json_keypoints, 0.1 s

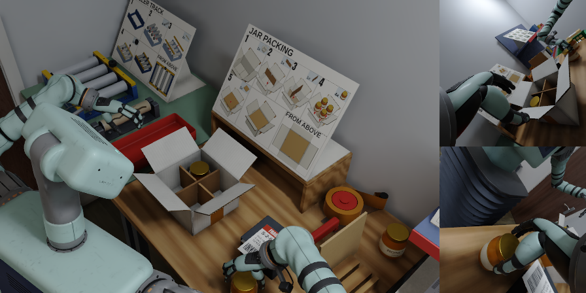R 320 -207 82, -1 2 -100, -34 94 3, 71, tips 13 -3 104, 18 81 106, 3 81 106. L 456 270 243, 21 -46 -86, -36 78 -50, 56, tips 13 -5 104, 18 -73 105, 4 -74 105. Base. Camera -212 -504 1084, 60 42 -68, 57 -82 0
{"right": {"points": [321.2, -210.2, 202.1, 335.4, -250.3, 81.0, 304.3, -164.4, 83.3], "thumb": [12.7, -2.9, 104.5], "index": [17.6, 81.2, 105.5], "middle": [3.1, 81.0, 105.5]}, "left": {"points": [431.0, 325.3, 346.7, 442.1, 300.1, 223.9, 469.8, 240.6, 262.0], "thumb": [12.6, -5.0, 104.1], "index": [17.8, -73.3, 105.1], "middle": [3.5, -73.7, 105.3]}, "base": [0.0, 0.0, 0.000]}

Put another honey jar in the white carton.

{"right": {"points": [321.0, -209.8, 200.7, 335.6, -250.1, 79.7, 304.5, -164.2, 81.8], "thumb": [12.8, -2.7, 104.5], "index": [17.6, 81.4, 105.5], "middle": [3.1, 81.2, 105.5]}, "left": {"points": [430.8, 325.5, 346.7, 441.9, 300.4, 223.8, 469.6, 240.7, 262.1], "thumb": [12.8, -4.8, 104.1], "index": [17.8, -73.4, 104.9], "middle": [3.5, -74.0, 105.3]}, "base": [0.0, 0.1, 0.000]}
